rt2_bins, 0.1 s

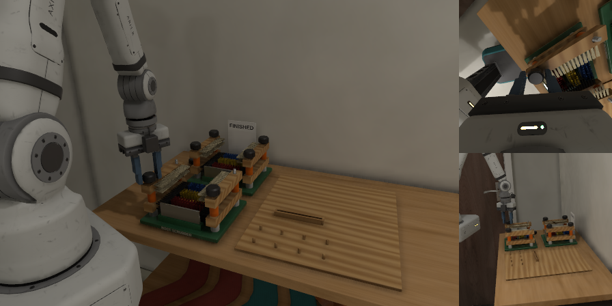R 359 173 127, 0 0 -100, 99 -15 0, 40. Camera -41 -498 491, 66 65 -38, 69 -72 -2

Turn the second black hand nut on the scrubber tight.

0 128 128 128 128 127 171 163
